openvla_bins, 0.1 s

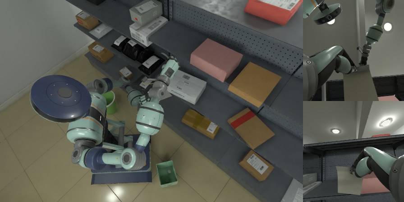R 97 -222 927, 11 -59 80, 60 -60 -53, 0, tips 14 41 124, 17 51 125, 6 45 62, -10 43 55. L 5 -21 1162, 72 -42 -56, 64 10 76, 0, tips 16 -44 125, 16 -52 126, 6 -45 63, -10 -44 55. Camera 2091, -10 -51 -85

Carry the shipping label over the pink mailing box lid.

129 132 135 128 128 128 1 128 128 128 128 128 128 128 128 128 128 128 128 130 133 134 128 128 128 0 128 128 128 128 128 128 128 128 128 128 128 128
